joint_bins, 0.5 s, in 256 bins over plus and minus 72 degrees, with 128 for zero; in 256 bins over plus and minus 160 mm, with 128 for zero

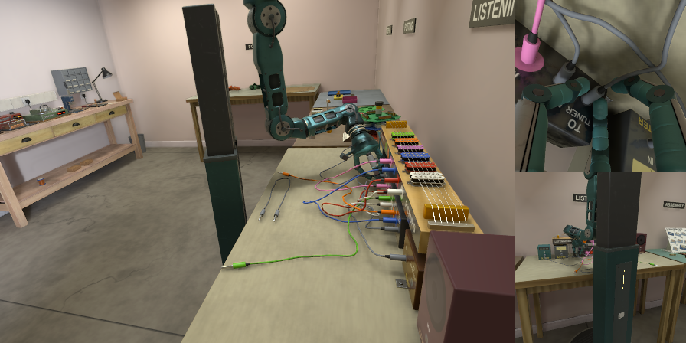R joints -9 -3 102 -51 -94 -70, 422 -68 44, 35 -17 -92, 18 98 -12, 23, tips 0 -23 152, 20 12 153, -12 7 149. Torso joints 811. Base. Camera -30 -1035 505, 3 92 -38, 99 -7 -10

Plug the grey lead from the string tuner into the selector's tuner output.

125 125 140 127 119 121 67 128 128 128 128 127 128 124 130 129 128 128 128 128
